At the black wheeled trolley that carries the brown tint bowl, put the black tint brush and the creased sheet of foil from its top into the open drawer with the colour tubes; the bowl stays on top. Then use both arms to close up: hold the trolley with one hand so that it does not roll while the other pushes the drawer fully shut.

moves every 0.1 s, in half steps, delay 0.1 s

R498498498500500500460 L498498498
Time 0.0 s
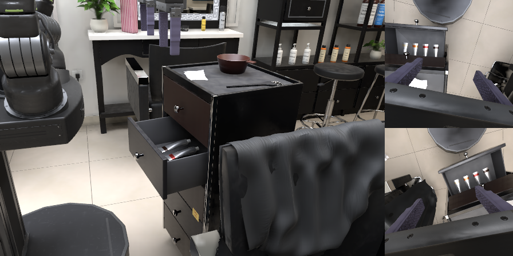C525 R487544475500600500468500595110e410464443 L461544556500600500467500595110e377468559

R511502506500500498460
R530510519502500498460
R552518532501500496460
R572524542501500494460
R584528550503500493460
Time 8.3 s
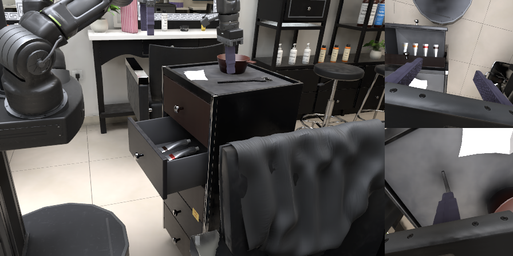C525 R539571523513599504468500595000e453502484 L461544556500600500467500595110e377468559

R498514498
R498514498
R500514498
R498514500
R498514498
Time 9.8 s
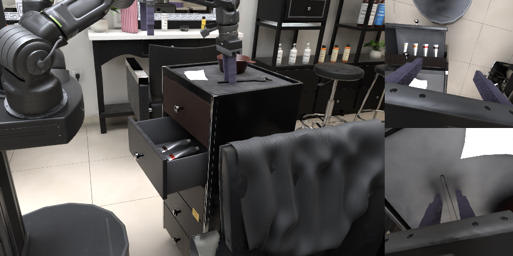C525 R539579523513599504468500595030e454504485 L461544556500600500467500595110e377468559

hold
R498504498500500500496
hold
R498504498500500498496
hold
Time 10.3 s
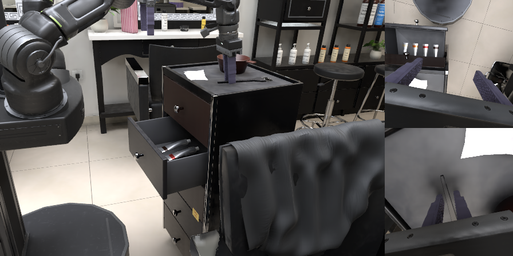C525 R539579523514599504467500595019e453504485 L461544556500600500467500595110e377468559

R499504496500500500496
hold
R499502496500500500496
R499494496
R499484496500500500505
R499466496
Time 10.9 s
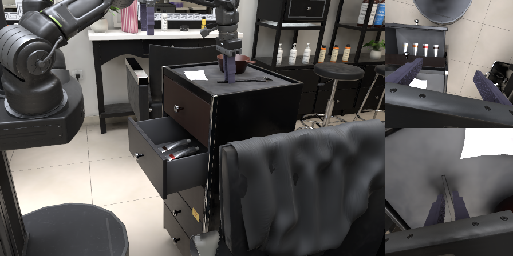C525 R539578523513599504467500594018e453503484 L461544556500600500467500595110e377468559

R497458496
R498472498
hold
hold
hold
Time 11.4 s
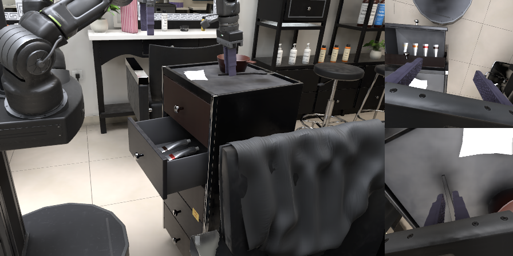C525 R539572523513599505467500595018e453502484 L461544556500600500467500595110e377468559

R480486487
R459474475500496500500
R439464462500488500500e441428486
R425466456498480502500e435426475
R430472459496472503500
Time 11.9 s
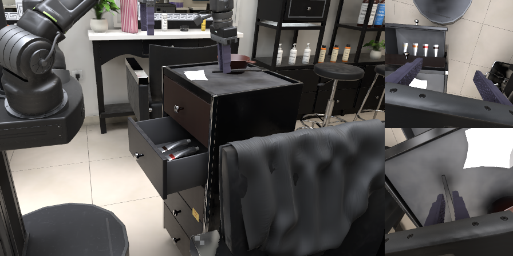C525 R529567517513599506461500592018e441487479 L461544556500600500467500595110e377468559

R441482464494466503500
R452488470496464503500
R457492475496462503500
R461494476496464503500
R464494480498464502500
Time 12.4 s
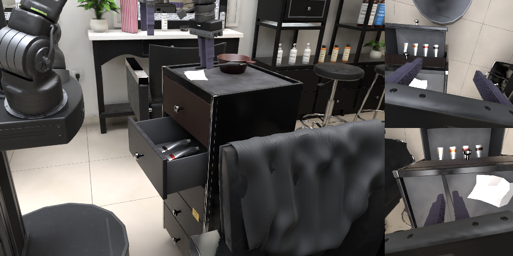C525 R515563509509599507433501574018e433476469 L461544556500600500467500595110e377468559

R466496480498464502500
R468498481498464502500
R469498483500464502500
R471498483500464502500
R470498481500464502500
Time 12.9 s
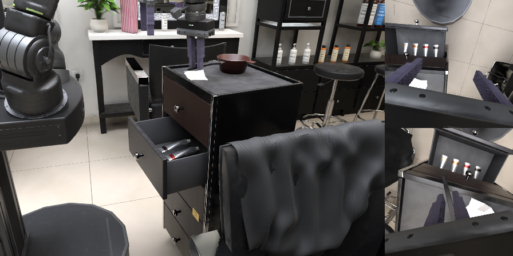C525 R506563504505600508412501547018e430472460 L461544556500600500467500595110e377468559

R468498481500464502500e490490475
R468500481500464500500
R469500483500464500500
R469500483500464502500
R471502483500464502500
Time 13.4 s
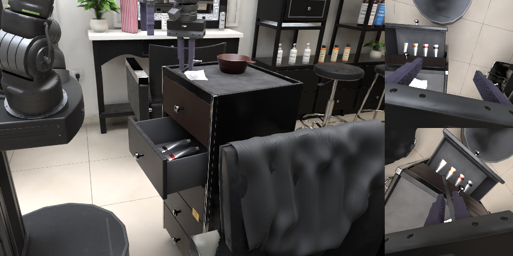C525 R498563499501600510401500513018e427469451 L461544556500600500467500595110e377468559

R471506483502466502500
R469508483502466502500
R471512483502464500500
R471516483502464500500
R471526483504464501500
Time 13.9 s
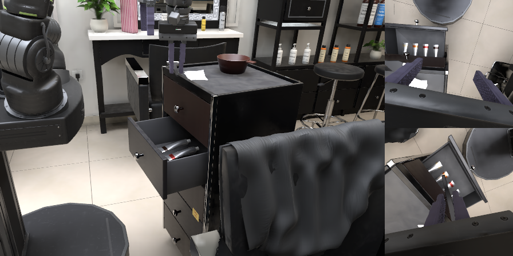C525 R490566495497599511402499479018e426468443 L461544556500600500467500595110e377468559

R473540484504464501500
R482564489502470500500
R489586494502478500500
R498600498e532514545
R504604501502498498500e540522554
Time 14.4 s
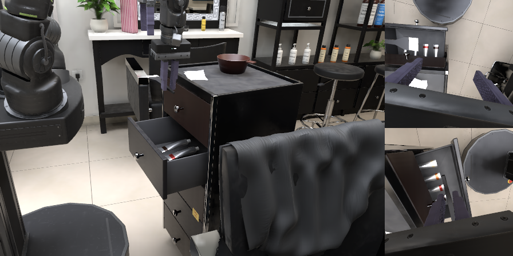C525 R485583492493599512412499453018e431470448 L461544556500600500467500595110e377468559

R507604503e548530553
R509604505e553538550
R509604505
R509604505
R509604505
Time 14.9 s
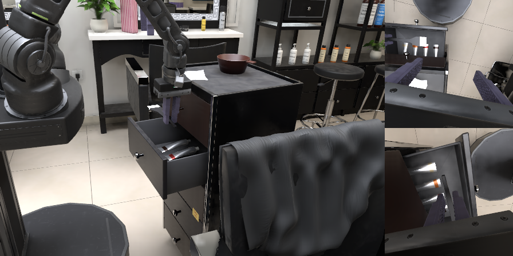C525 R487613493493599512412499453018e447481461 L461544556500600500467500595110e377468559

R509604507
R509604507
R511602506
R509592505e546572520
R507578503
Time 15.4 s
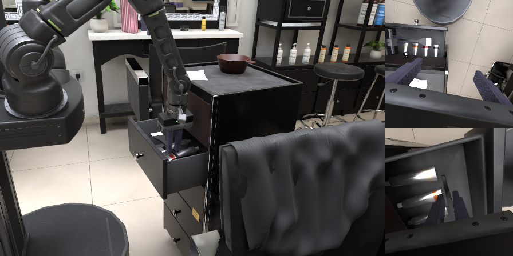C525 R490642494493599512412499453018e462501468 L461544556500600500467500595110e377468559

R504566501
R502554500
R500538500
R498526500500500500511
R498512500
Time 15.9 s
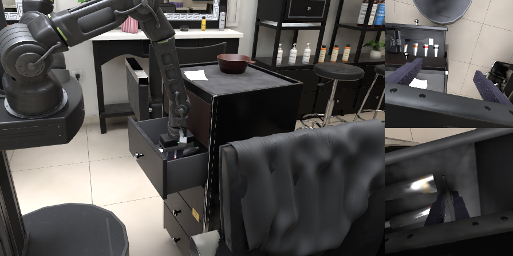C525 R491658495493599512412500453018e468513470 L461544556500600500467500595110e377468559

R500502500
hold
hold
hold
hold
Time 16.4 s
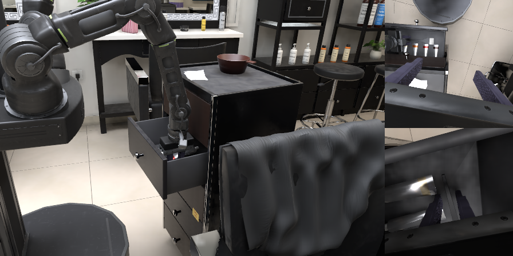C525 R491659495493599512412500453029e468513470 L461544556500600500467500595110e377468559

hold
R500474500
R498446498
R496420499
R496402499500504500500
R494392499498508500500e442418496
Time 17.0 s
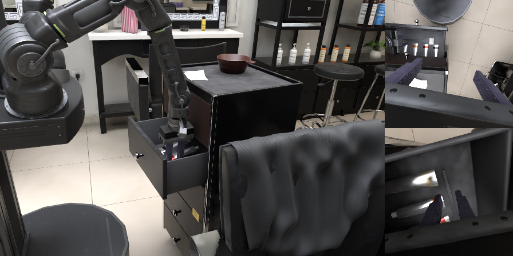C525 R491643495494599513411500454029e462499467 L461544556500600500467500595110e377468559

R490392502498508500500e435422497
R490390502498508500500e433428489
R490390500498510500500e434434481
R490390500498510500500e435440477
R490390500498510500500e434446473
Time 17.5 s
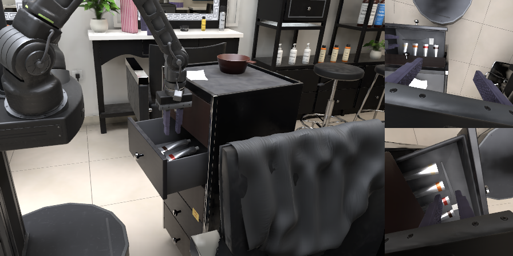C525 R488612495496599512407501462029e443479463 L461543556500600500467500595110e377468559

R490390500498510500500
R490390500496510501500
R490390500496510501500
R492392503498510500540
R499396516498512500540
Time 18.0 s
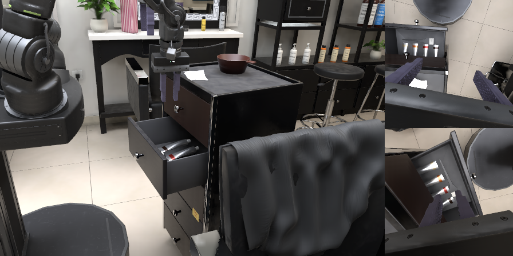C525 R486583496497599511404501471029e428469451 L461544556500600500467500595110e377468559

R508404533498512500540e478494502
R523434561498512500540
R535466587498512500540
R545488598498510500540
R545498598498510500538
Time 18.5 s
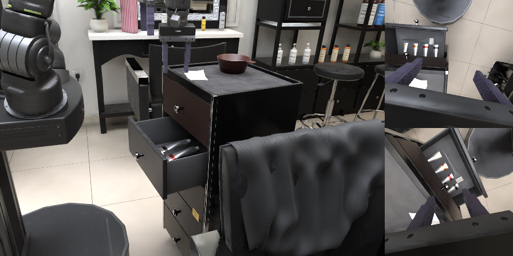C525 R493568514498600510402500482067e428472463 L461544556500600500467500595110e377468559

R545500598500510498500
R543500598500510498500
R540504590500510498500
R536510579502508498500
R525520552
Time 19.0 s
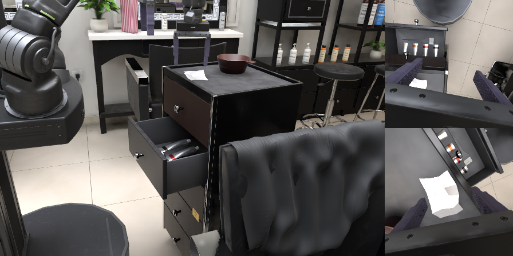C525 R505569540499600508400500491096e439488483 L461544556500600500467500595110e377468559

R513526526502502500500
R504516510
hold
hold
hold
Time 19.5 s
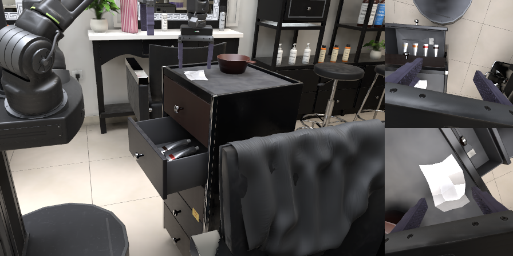C525 R507573543499600509400500492096e441492486 L461544556500600500467500595110e377468559

R501506496500496500497e497504505
R501514494500492500496
R499518496
R500518498502498498500
R500518498
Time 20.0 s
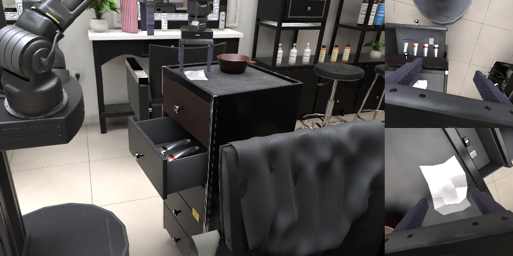C525 R507577543499600509401500488092e441493487 L461544556500600500467500595110e377468559

R498516498
R498510498
hold
hold
R500498498500500500497
hold
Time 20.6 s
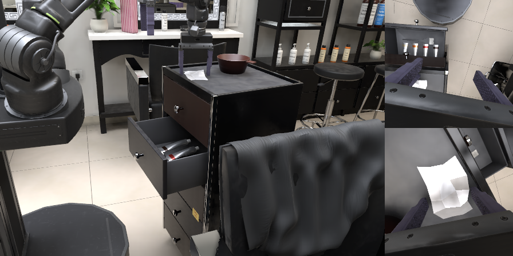C525 R507579543500600509401501488092e441493487 L461544556500600500467500595110e377468559

hold
R498498498500500500497
hold
R498498498500500500497
hold
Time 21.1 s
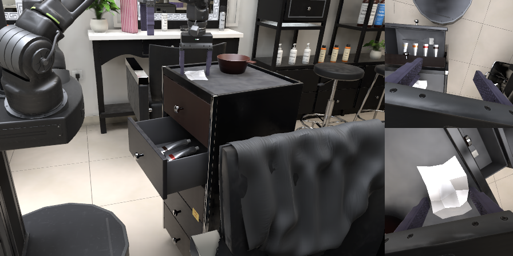C525 R507579543499600509401500488083e442493487 L461544556500600500467500595110e377468559

R500500498500500500497
hold
hold
R499498496
R499492496
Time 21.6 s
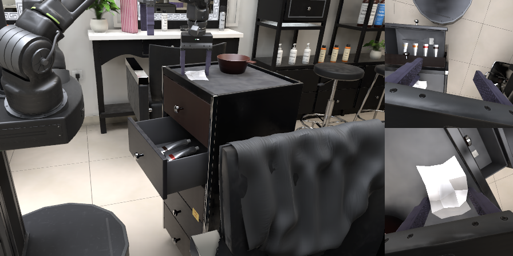C525 R507579543499600509401500488081e442493487 L461544556500600500467500595110e377468559

R498482498
R498468498
R498462498
R500474498
hold
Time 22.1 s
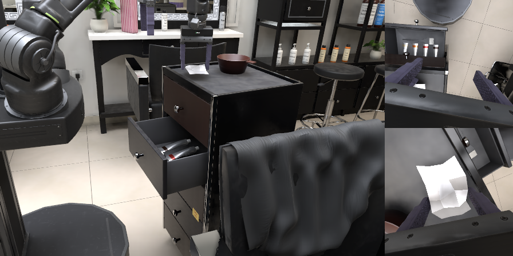C525 R507572543499600509401500488081e441492486 L461544556500600500467500595110e377468559

hold
hold
R488496476500494500500
R477496449500490500500
R467492425500486500500
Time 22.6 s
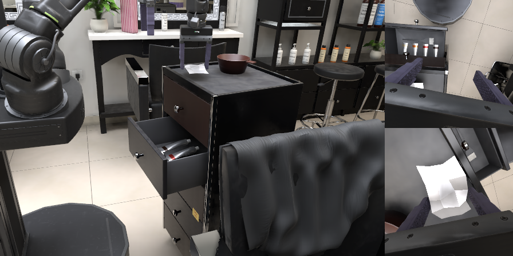C525 R505572538499600509401500484081e439487482 L461544556500600500467500595110e377468559

R458492408500482500500
R454492398500480500500e463442429
R454494396500478500500e465450427
R454498398498478500500
R456506398498480500500
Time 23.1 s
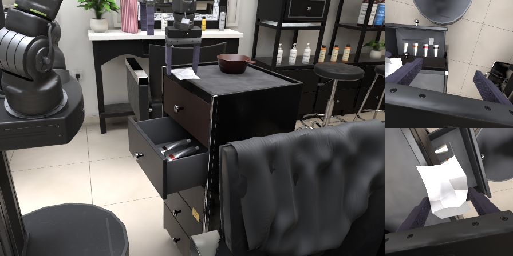C525 R493571511498600509406501466081e429472461 L461544556500600500467500595110e377468559

R461528405498482502500
R468554418498484502500
R482580444498488500500
R495598468498492500500
R502606487e541526550
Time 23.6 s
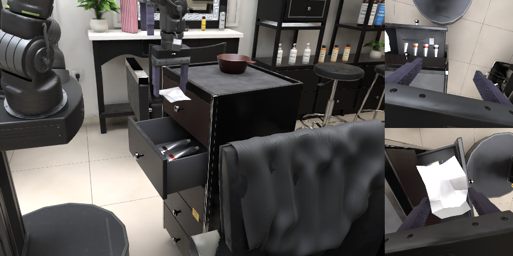C525 R487589493496600508412500453081e431470453 L461544556500600500467500595110e377468559

R506606499e546534557
R507606505e554542552
R509606505e558550545
R511606506e559556538
R509606507e561562534
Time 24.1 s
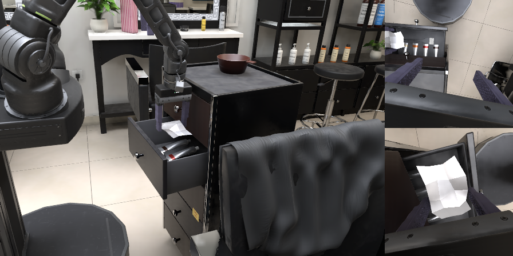C525 R489619494495600507412499453081e446483467 L461544556500600500467500595110e377468559

R509606507e560568530
R511604506e557574525
R509594507e550572520
R507582505e541564513
R505568503e532556509
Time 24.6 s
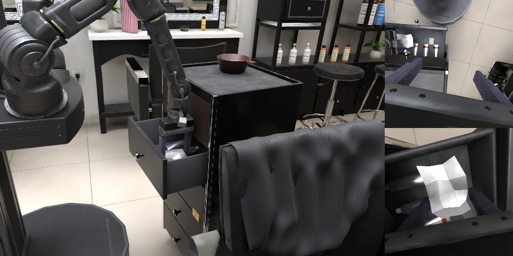C525 R491647495495600507412499453081e461503474 L461543556500600500467500595110e377468559

R502556502e523548506
R500540500e517534503
R498528500502500498508e511524504
R500514500
hold
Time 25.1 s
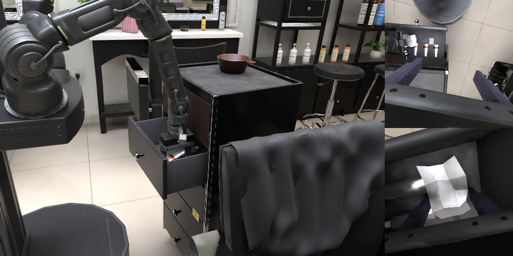C525 R492657495496600508412500453081e465511475 L461543556500600500467500595110e377468559

hold
hold
hold
hold
hold
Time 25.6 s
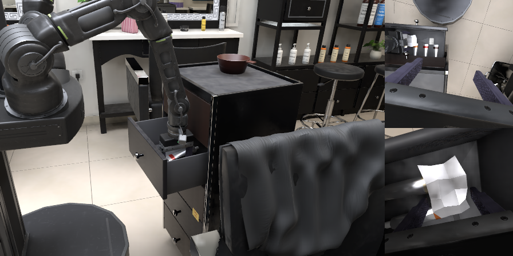C525 R492657495496600508412500453089e465511475 L461544556500600500467500595110e377468559

hold
R498476498 L492518489500498500460
R498450498500500500460 L488540478500498498460
R498430498500500500460 L482560469502498498460
R498420498498500500460 L479574461502496498500
R498408498 L476582455501494496460
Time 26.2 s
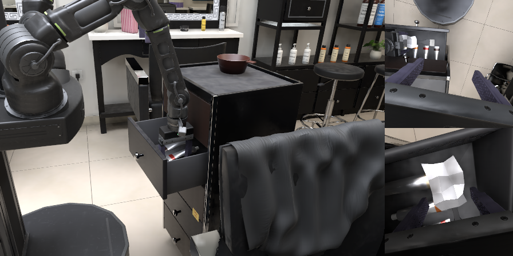C525 R492646495497600508412501453089e459500473 L458554551500600501466499594096e376468559

R498400498496500499460 L476586455501494496460
R495396497496500499460 L476586455502496498460
R495396497496500501466e439440486 L476586455500496498460
R495396497496500501500e438446484 L476586455499494496460
R496396499496500499500e441450478 L474584456501494496460
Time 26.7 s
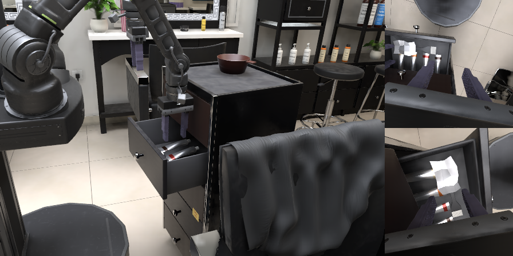C525 R491618495498600505412500453047e443482468 L452579539503600502461499592051e381468557

R498396498e447454473 L474584456501496496460
R497396496496500499500 L476586455499496496463
R497396496 L476586455499494496500
R498394498496500499500 L476586455501494496500
R505396503496500499500 L479586459501496496500
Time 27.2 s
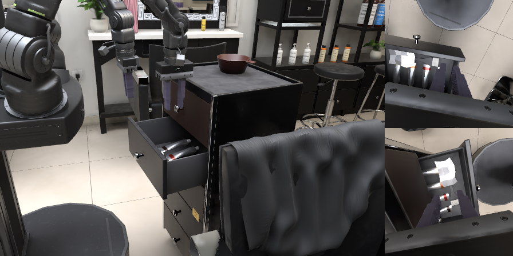C525 R490589494499600503412501453036e429471458 L446603527505600503456499590006e397470549

R518402509496500499500 L481584463500496498500
R545426523e506508523 L489576473500496498500
R569454537 L500566486
R572488538498500500500 L505558495
R558514533 L510552500500498498500
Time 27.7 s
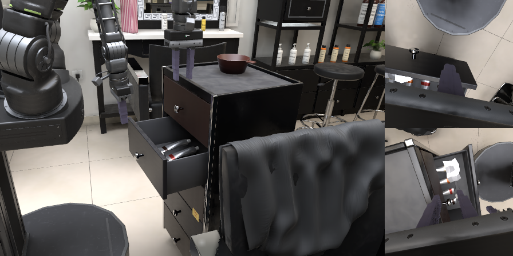C525 R501570500500600501412500453036e433474464 L443625519507600504454499589000e415479531

R536530520 L513544504
R516536509500500498464 L511532504
R503532504 L505516503
R498524500 L500504502
R498512498
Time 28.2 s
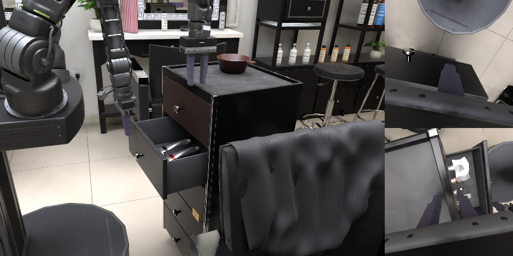C525 R508578504500600500412500453026e438479469 L446634520507600504453500588000e421484524

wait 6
L498498498
hold
hold
hold
L509498507502500498500
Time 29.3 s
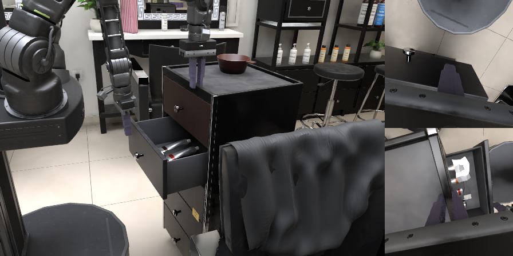C525 R508579504500600500412500453016e438479469 L446634520507600504453500588000e421484524

L523498514
L538500522505500491500
L551500528508500486500
L562500532509500482500
L570500539511500480500
